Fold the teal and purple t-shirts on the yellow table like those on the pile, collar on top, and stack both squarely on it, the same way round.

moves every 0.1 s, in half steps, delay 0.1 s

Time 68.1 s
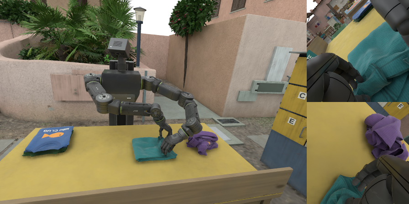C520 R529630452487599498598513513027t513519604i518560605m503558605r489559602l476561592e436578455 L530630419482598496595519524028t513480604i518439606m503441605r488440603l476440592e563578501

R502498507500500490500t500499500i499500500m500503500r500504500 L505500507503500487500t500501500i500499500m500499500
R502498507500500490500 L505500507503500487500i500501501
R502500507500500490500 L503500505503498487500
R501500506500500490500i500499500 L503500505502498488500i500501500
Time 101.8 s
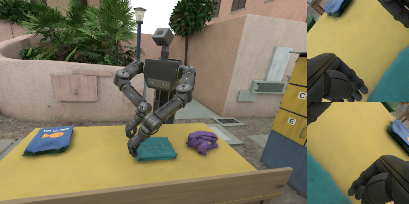C520 R480629442512599505408513462000t511548599i517537603m502540604r489538602l476540592e448553501 L489628408514599501599486504000t511449599i518464603m504467602r490461602l476460592e548559459

R496502499t506520487i499486491m502492495r500504500l501504500 Lt501510505i501496500m499492502r500497500l501497500
Rt504513493i500490493m501494497 Lt501511505i501497500m499492503
Rt502506499i500495496m501496498l500503500 Lt500511504i501498499m499491503l500497500
Rt502498503i502500498m502498499
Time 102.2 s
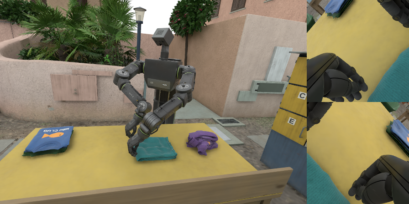C520 R480628442513599505408514462000t510547600i517537602m502540605r489541602l477543592e447552501 L489628408514599501599486504000t512452602i519459604m504465601r490459602l477457592e548558459

Rt500490505i503504500m502500500 Lt499512504r500499500
Ri500504501m501500500 Lt499511503
Rt498491504i500502501 Lt498511503i501499500m499494503
Rt498490504m500501500r500502500l500501500 Lt498512504i501499501m498492504r500498500l500499500
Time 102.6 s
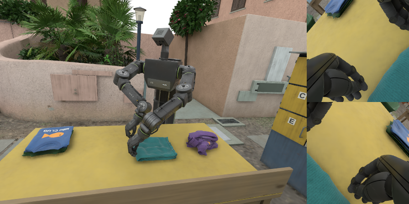C520 R480628442513599505408514462000t512546602i520540602m503541605r489542602l477544592e447552501 L489628408514599501599486504000t512452601i519459603m504464601r490458602l477456592e548558459

R498502499t497480505i502508502m500511501r499511501l498510502 L495502496t497522506i503490503m498486505r499491501l498491502
Rt497468504i503523503m499523502r499521501l498519502 Lt497533505i503477503m498470505r500481501l498479502
R500500497t497464504i502530502m500527502r500527500l500523500 L498500496t497536503i502472501m498469504r500474500l500477500
R501498498501500498500t499470500i500525500m500518499r501520499l501518499 L498500496t498528501i500477500l501483499
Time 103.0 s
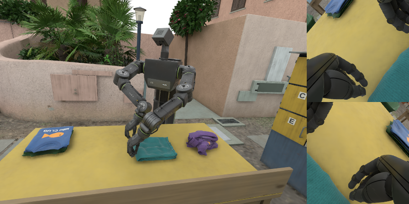C520 R480628442513599505408514462014t510528606i522553605m503555607r488556604l474557594e447552501 L489628409514599501599486505011t510470606i522446606m502447605r489445603l474443594e548558459

R501498498i498513499m501511498r501510499l501511498 L498500496t500516498i498488499m501488499r500488499l501490498
R501496498t501494498i498505499r501504499l501507499 L498500496t501508499i498495500r500495499l501493499
Rt501498499i497501500 L498500496i497498500
R501496498m500501500 L500498497500500497500t501502500
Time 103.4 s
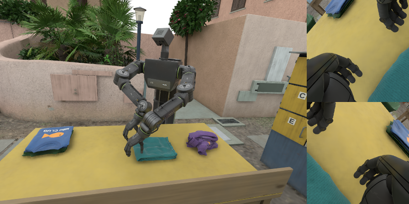C520 R481627442513599506408514463052t510507605i521572605m504571605r490571602l476573592e447552501 L489627409514599501599486505050t510492605i521429605m502429605r489429602l476427592e549558458

R500496500501500498500t501500500l501500500e512488495 L500498497t501501500
R501496498t501500500e515486494 L500498497
R501496498t501500500 L500498497
R501496498t502500500i499499501 L500498497t501500499
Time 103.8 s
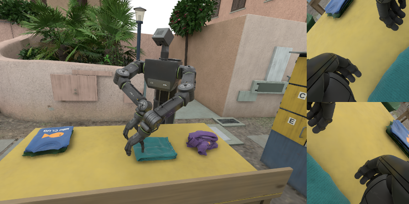C520 R481626442514599506408515463052t511507605i519572605m503571605r490572602l477574592e448550500 L490626409515599501599485505052t511493605i519429605m503429605r489428602l476426592e551557457

R500498500500498497500 L500498497t502500499i499500500m501500500
R500498500 L498498496
R500498500 L498498496t501500500
R501498498
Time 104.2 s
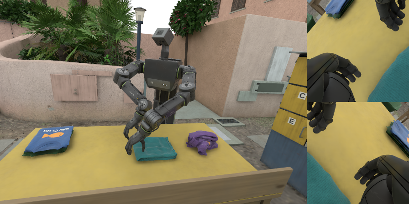C520 R482625442515599506409516462051t513507605i518571606m503571605r490572602l477574592e447549500 L490625409515599501599485505052t513493604i518428605m503429605r489428602l476426592e552556457

R500498497 L498500496
L498500496501502498500
R498500499
hold
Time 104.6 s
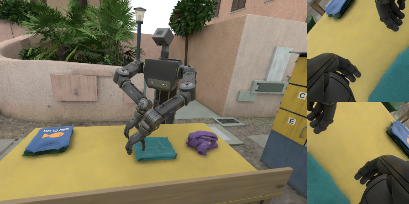C520 R482625442515599506409516462051t513507605i518571606m503571605r490572602l477574592e447549500 L491624409515599501599485504052t513493604i518428605m503429605r489428602l476426592e552556457

hold
hold
R502512501 L500514497499500502500
R506520502502502501500 L503522497
R507532504500502503500 L504534498499498502500
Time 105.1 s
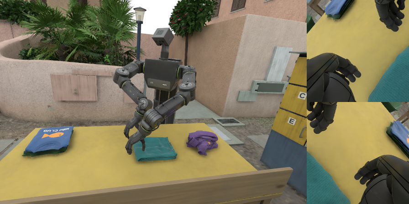C520 R482625442515599506409516462051t513507605i518571606m503571605r490572602l477574592e448550500 L491625409515599501599485504052t513493604i518428605m503429605r489428602l476426592e553556457

R509538502 L504540498499498502500
R504542501499500504500 L503546497
R500542500 L498546496500500503500
R500542500e528534500 L495544496
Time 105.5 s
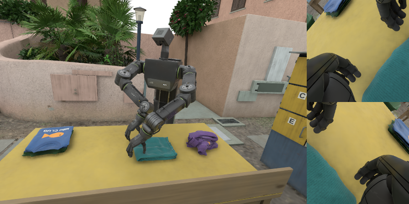C520 R484630443513599506408514463051t513507605i518571606m503571605r490572602l477574592e451554500 L492630409514599500599486505052t513493604i518428605m503429605r489428602l476426592e552560458

R498536499e520532504 L495538496
R500526500 L497528495
R497516500
hold
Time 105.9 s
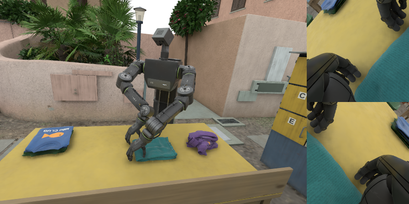C520 R484635443512599506408513462051t513507605i518571606m503571605r490572602l477574592e452558501 L492635409513599501599487504052t513493604i518428605m503429605r489428602l476426592e550563460

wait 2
Rt500501499
hold
L495506496
R498506499t499500500 L495508496
R498508499
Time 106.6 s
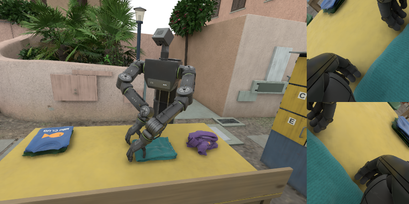C520 R484635443512599506408513462051t513508604i518571606m503571605r490572602l477574592e452558501 L492636409513599501599487504052t513493604i518428605m503429605r489428602l476426592e550563460

R498512499 L497510495
R498512499
R498512499 L497510495
R498512499
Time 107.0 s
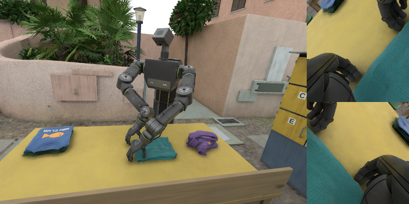C520 R484636443512599505408513462051t512507604i518571606m503571605r490572602l477574592e452559501 L492636409513599501599487504052t513493604i518428605m503429605r489428602l476426592e549563460

L497510495
L497510495
R497510500 L497510495500500500500
Rt501500500 L495510493
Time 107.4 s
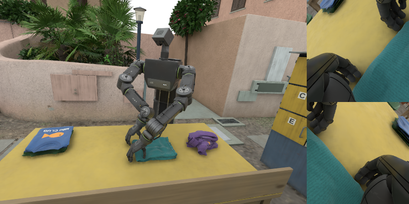C520 R484636443512599505408513462051t512507604i517571605m503571605r490572602l477574592e453559501 L492636410513599500599487504051t513493604i518429605m503429605r489428602l476426592e549564460

L495512493
Ri500501500
hold
Rt500501500
hold
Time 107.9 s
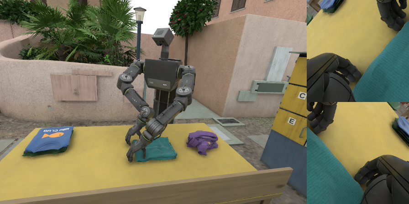C520 R484636443512599505408513462051t512508604i518571605m503571605r490572602l477574592e453559501 L492637409513599500599487505051t513493604i518429605m503429605r489428602l476426592e549564460

Rm500501500 L498512493
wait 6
Rt501500501 Li499500501
Lt499499501
Ri500500499
hold
hold
R498510499
Ri500500501 Lt500500499
Rt500500499 Li500499499
Rm499500501
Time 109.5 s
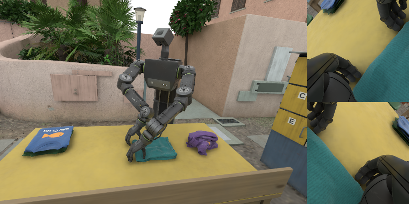C520 R484636443512599505408513462051t513508605i518571605m504571605r490572602l477574592e453559501 L492636410513599501599487504051t512492605i517429606m503429605r489428602l476426592e549564460

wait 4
Lt501500500
hold
hold
Li499500501
Rm500501500
hold
hold
hold
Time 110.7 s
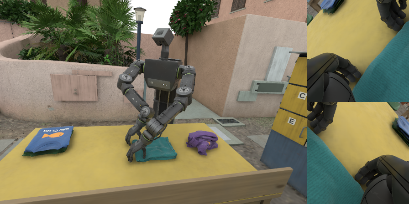C520 R484636443512599505408513462051t513507605i517571605m503571605r490572602l477574592e453559501 L492636410513599501599487504051t513493604i517429606m503429605r489428602l476426592e549564460

hold
Rt500500501
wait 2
Ri501500500
hold
Li500500499
Rm500500501
Lt500499501
hold
Rt500500499 Lm500500501
hold
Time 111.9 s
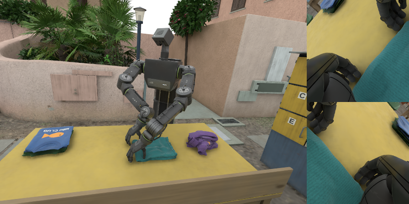C520 R484636443512599505408513462051t513507605i518571605m503571605r490572602l477574592e453559501 L492637409513599500599487505051t513492605i518429605m504429605r489428602l476426592e549564460

Li500500501
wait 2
Ri500501500 Lt500500499
hold
Rm501501500 Lm499500500
Ri499501500
Rt500501501
Ri499500501
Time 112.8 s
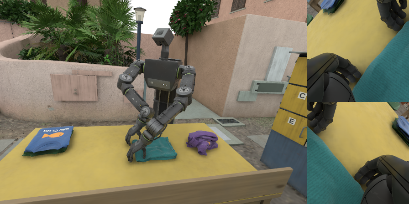C520 R484636443512599505408513462051t512508605i518571606m504572605r490572602l477574592e453559501 L492636409513599500599487505051t513493604i518429606m503429605r489428602l476426592e549564460

hold
Rt500505500i500495500m499496500r500496500l500496500 Lt500494500i500504500m500505500r500505500l501503500
R500510500500500500500t500510500i500490500m499490500r500490500l500491500 L499512494500500500500t500489500i500509500m500510500r500510500l501509500
R503510503m499488500r500488500l500490500 L502512494t500487500i500511500m501512500r500512500l500510499
R507510504501500498500t500510500i500489500m500489500r500489500l500490499 L507512495t500488500i500512500m501508500r500510500l500509499
Rt500509500m500495500r500495500l500497500 L507510495500500497500i500506500m500505500r500505500l500503500
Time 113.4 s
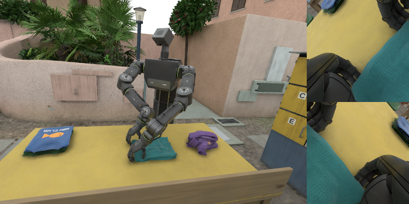C520 R484636443511599505408512462039t512513605i518565606m503563605r490564602l477565592e453559501 L492637409512599500599488505038t513487604i518435606m503437605r489437602l477435592e550564460

R505508504503500497500t500505500i500495500m500496500r500497500l500496500 L505510494499500494500t500497499i500503499m500502499r500505500l500506500
R503510503504500495500t501505500 L504512495t502479494i500512497m500507498r500506500l500508500
R503510503504500493500t502515496i500491498m500495499r500494500l500493500 L504512495501500493500t504464485i499521493m500512496r500506500
R506510502504500493500t503530489i499483495m500491497r500493500l500492500 L504510495501500493500t505459479i499524491m500513496
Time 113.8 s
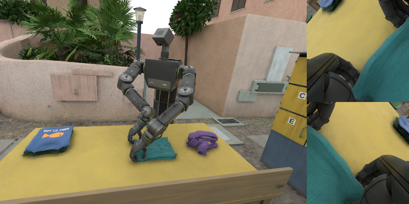C520 R486636443513599506409515462026t512519605i518558606m503557605r490558602l477559592e453559501 L494637409515599500599485505019t513476603i518445604m503445604r489446602l477444592e551563459

R505510504505500491500t504533487i499482494m501490497r500493500 L505510494500500490500t504470483m500511496r500504500l500504500
R503510503504500493500t502518494i500491497m500495499l500496500 L502510494500500490500t502479490i500515495m501507498r500504500l500504500
Rt501505499i500495499r500496500l500497500 L501512493t501486495i500512497m501505500r500504500l500504500
Rt500501500i500496499m500499500r500496500l500497500 Lt500493498i500509498m500504500r500504500l500504500
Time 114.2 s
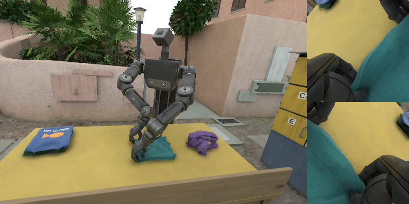C520 R487637444518598508409519462004t514534602i517550604m503551604r490550602l477552592e452560501 L495637410519598500598481505005t515466601i517449604m503450603r489451602l477449592e550563459

R500508500501500498500t499499501i500497500m500499500l500497500 Lt499497500i500507499m500504500r500504500l500504500
R500510500t499498501 Lt499499501i500506499
Rt499497501i500498500 L499510494t499501501i500504499m500503500l500502500
Rt499497501m500499501r500498500l500499500 Lt498501501r500502500l500502500
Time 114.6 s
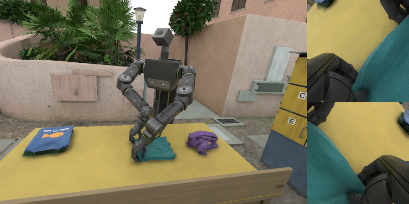C520 R487637444518598508409520463006t514532602i517551605m503551604r490548603l477549592e452560501 L495637410520598500598480505006t515469602i518449605m504450605r489454602l477453592e550563459

Ri500499500 Lt498502501i500503500m500502500
Rt499496502 Lt498502501
Rl500499500 Lt499502501
Rr500498499 Lr500502500l500501500
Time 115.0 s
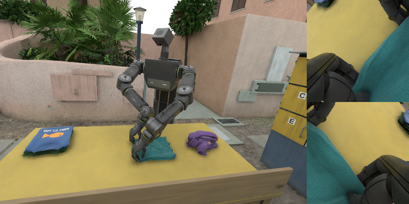C520 R487637444519598508409520463008t513530603i517551605m503550605r490546603l476547592e452560501 L495636410520598500598480505008t514471604i518450606m503451605r489456603l477455592e550562459

Rt499498501i500498500l500499500
Rm500499500l500499500
hold
Rr500498500l501499500
hold
hold
Rl500499500
hold
hold
Rm500499500
hold
hold
Ri500498500
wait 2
Ri500497499r500498500
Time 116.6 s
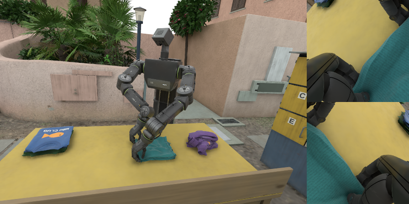C520 R487637444519598508410520463007t513529604i518549606m503549606r489544603l477545592e452560501 L495636410520598500598480505009t514472604i518450606m503451605r489457603l477456592e550562459

Rm500499499
R500510500501500498500t500506499i500494498m500497499 L499512492500500497500t499494498i500506498m500504499
R500508500504500495500t501516494i499489496m500494497r500499499 L499512492501500496500t500484494i499511496m500506497
R500508500504500493500t503525488i499484493m501492496 L499510492501500493500t502475489i499516493m500509496
R498510499505500491500t503526487i499484493m501492496l500499500 L498510493500500490500t502474488i499516493
R497510500505500491500i499484493 L498510493500500487500
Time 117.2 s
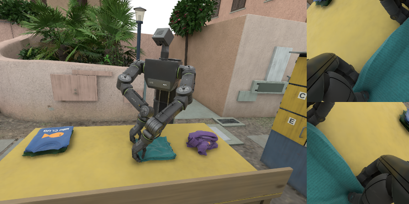C520 R488637444522597509410523463003t514532603i518548605m504547605r489544603l477545592e451560502 L496636410523597501597477505005t515470603i519452605m503453605r489457603l477456592e549562460

R497508500506500489500r500498499 L496512492500500487500i498516493m501508497r500501499l500501500
R497508500m500492497 Lt501474488m501509497r500502499l500502500
R498508499502500494500 Li496516493
Ri501483493r501498500l500499500 L498510493m501509496
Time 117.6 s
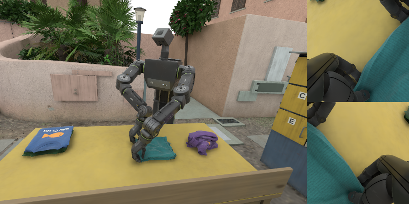C520 R488637444526596511411528463003t513532603i515548605m504547605r489544602l477544592e450560502 L496637409528596501596472505004t516470604i520452605m503454605r489458602l476457592e545562461

R499510502t503525488m500492496r501497500 Lt501473487i496517493r501502500
hold
L496510492
Rm501491496 Li503517493m500509496l500501500
Rt503526487
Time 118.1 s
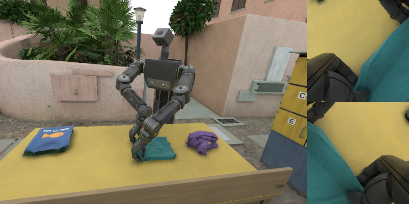C520 R488637444526596511412529463003t514532603i517548605m503547605r489543603l477543592e450560502 L496636410528596501596472505003t515469603i514452605m504454605r490460602l476458592e545562460

R498508499
Lt502473487i503517493
hold
Li502518493
Lm501509496r500501500
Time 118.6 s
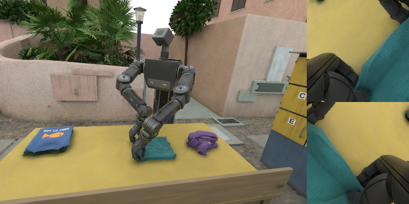C520 R488637444526596511412529463003t514532603i517548605m504547605r489543603l477543592e450560502 L496636409528596501596472505003t516469604i517452606m503455605r490460602l476459592e545562461

R499502502 L498502493l500501500
R499490502500502503500 L499492494502500501500t500472487i498518492
R502476501499502504500 L503478497502500504500m500510495r500501500
R503462500496500507500l500499500 L503464497501500506500t500471486
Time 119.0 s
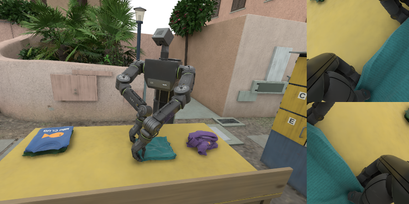C520 R488635444525596511411528464003t514532603i517548606m504547605r489543603l477543592e450559502 L496635409527596501596473505003t516469604i516452606m505455605r490461602l476459592e548561459

R504452501496500507500e514454483 L504452498501500508500i500519492r500501500
R503446503497500510500e519438480 L503446500500500510500l501501500
R503444503497500510500e522428479 L503444500500500510500
R502446501498500509500e522430482 L503446500501502508500
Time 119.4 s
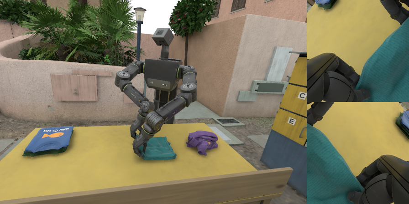C520 R489628444521597509410523463003t514532603i517548606m504547605r489543603l477542592e449554501 L497628410523597501597477505003t517469604i518452606m505455605r490462602l477460592e554557457

R502450501498500509500e526438485 L503450500501502508500
R500456500e527446486 L501458498502500507500
R500468500499500504500e527456489 L500468497501500506500
Re521472494 L498484499
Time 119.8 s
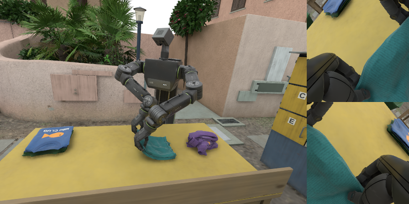C520 R489619445517598507409518463002t514533603i517548606m504547605r489543603l477542592e451542498 L498619410519598501598481504003t517469604i518452606m505455606r490462602l477460592e562552455

L497496497502500501500
L497502497
hold
hold
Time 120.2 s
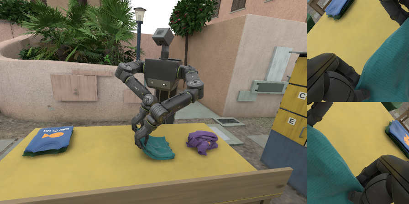C520 R489618445516598507409518463002t514533603i517548606m504547605r489543603l477542592e451541498 L498618410518598501598482504003t517469604i518452606m505455606r490462602l477460592e562551455

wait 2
R497488500499500502500 L497488497
R497472500 L497474497499498502500
R497456500497498503500e519452495 L497456497500498503500e538484495
R497446500e521442497 L498448496499498504500e545466496
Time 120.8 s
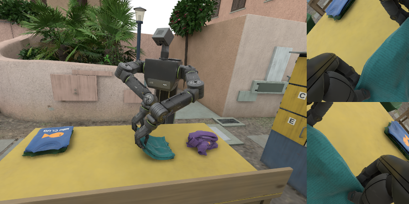C520 R489616445516599507409517462002t514533603i517548606m504547605r489543603l477542592e451540498 L498616410518598501598482504003t517469604i518452606m505455606r490462602l477460592e563550455

R497440500499496504500i499482492e523434498 L498442496501498506500
R496436499499498504500e523434501 L500438497501496506500
R496430499499496504500e524432502 L497430497501496506500
R496426499498496506500i495484493r500497499e525430505 L497426497499496504500
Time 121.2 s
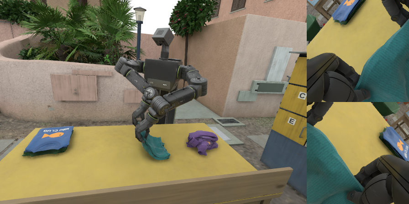C520 R489606445513599506409515461003t516532604i523547605m504548606r489543603l477542592e451528499 L498606410515599501599485506003t517469604i518452606m505455606r490462602l477460592e567544454

R494422498498492506500e521428509 L497422497499492504500
R490418497498488506500e515430513 L497418497501488506500
R481412495498482506500i491486494e506430518 L497412497499482507500
R472408490495478506500 L495408496499478507500i498520491
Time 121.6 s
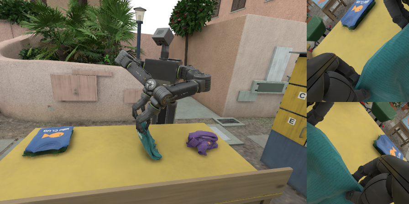C520 R489593445510599505411511457003t517532604i525546605m504548606r489542603l477542592e451517501 L498593410512599501599488510003t517469604i518452606m505455606r490462602l477460592e571537454

R463410488495476506500i494484493e491434526 L493410496498474509500
R456416484495474506500i499481492m500491496e497426532 L490416497498474509500
R450430482496470507500e500430531 L488430495498472509500
R445442478496468507500i494483493e493442531 L484444494499468507500
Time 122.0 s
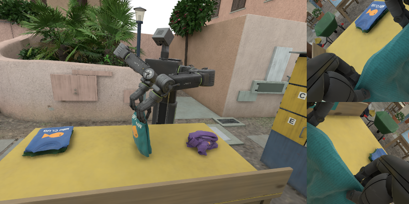C520 R483579443506600503417507445002t517533603i522548606m504547606r489541603l477542592e447506506 L497578410507600501597493524003t517469604i519452606m505455606r490461602l477460592e574530454

R438454475496466505500t500526487i496482492e480462527 L479456493499466507500
R432462470497464503500 L471464491499464504500
R426470467496464502500t501526487m500491496l500499500 L462470492499464504500
R423474465496464502500r500499500 L457474493497464503500
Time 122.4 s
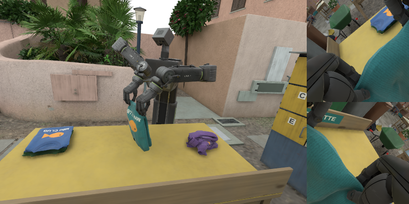C520 R474571439502600502429504430002t516533604i518548606m504546605r489541603l477542592e441502511 L494571409503600501591497541003t516469604i519452606m505455606r490461603l477460592e573525455

R421478463495464503500 L455478491497464503500
R420482462496464505500t501527486i498481491e452520517 L455482491497464503500
R421488463497464503500 L455488491497464503500
R423492462499466502500 L454492493497464503500
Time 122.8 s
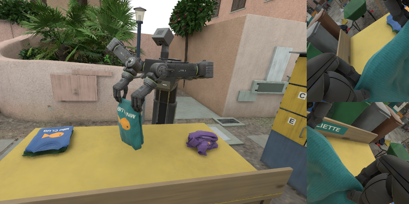C520 R462567433500600501444501417002t516533604i518548606m503546606r489540603l477541592e432505515 L488567408501600501581499558003t516469604i519452606m505455606r490461603l477460592e568521455

R424496463497466500500 L452496492499466502500
R427498463497466500500 L454496493499466502500
R431498464497468500500r500499499 L453496495499468502500
R436500465500470500500 L453498497500468500500e470476509
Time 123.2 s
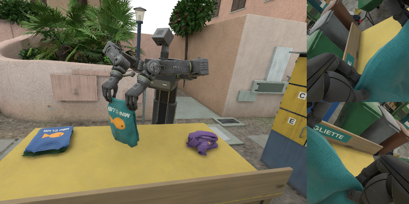C520 R452566428500600500458500409002t516533604i518548606m503546606r489540603l477541592e426509516 L482566408500600500571500571004t515469604i519452606m505455606r490461603l477460592e562520456

R437500466500472500500 L453500497500470500500e470480509
R439500467500472500500 L454500496500472500500
R442502470500474500500 L454500496498474499500
R446500471498476499500 L457500496498476499500
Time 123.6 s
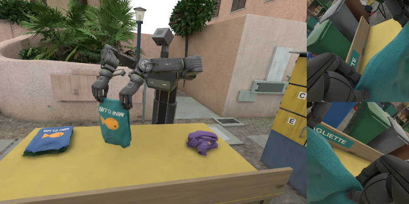C520 R442565423500600500475500403001t517533604i518548606m503546605r489540602l477541592e423516517 L474565408500600500556500583004t515470604i519452606m505455606r490461603l477460592e551518458

R450502472498478499500 L460500495498478499500m499511495
R458502476500482500500 L466502498500482500500
R468504482500486500500 L474502497500486500500
Lt502470485
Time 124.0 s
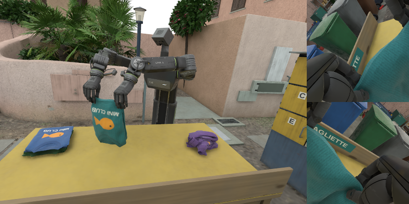C520 R435565419500600500485500401001t517533604i518548606m503546605r489540602l477541592e422519516 L469565408500600500548500588004t514470604i519452606m502455606r490460603l477460592e545518459

hold
hold
Lt503470485
hold
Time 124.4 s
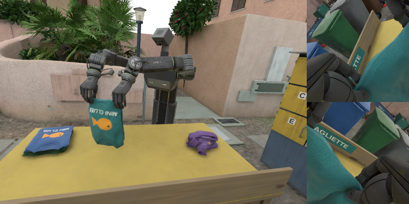C520 R433565418500600500489500401001t517533604i518548606m503546605r489540602l477541592e422521515 L468565408500600500544500590003t514470604i519452606m501455606r490460603l477460592e543518460

hold
hold
R495502496
R497502495
